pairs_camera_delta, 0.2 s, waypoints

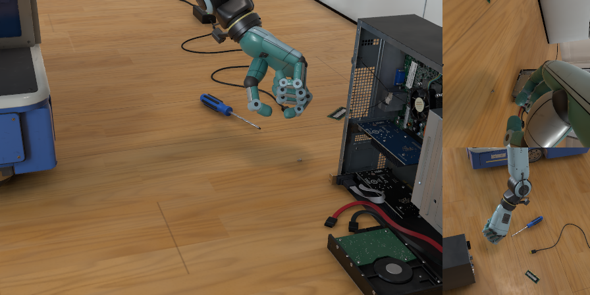R 103 -53 1128, -3 98 -17, 98 6 18, 9, tips 20 36 128, 21 76 130, 8 51 88, -12 48 79, -26 47 71. Camera 573, 3 -88 -47

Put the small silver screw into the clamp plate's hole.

position x=-1 y=+2 z=+9 rotation rx=+6.7 ry=+11.1 rz=+0.9 grip=+1 thumb thumb_x=+0 thumb_y=+0 thumb_z=+0 index index_x=+0 index_y=+0 index_z=+0 middle middle_x=+0 middle_y=+0 middle_z=+0 ring ring_x=+0 ring_y=+0 ring_z=+0 little little_x=+0 little_y=+0 little_z=+0
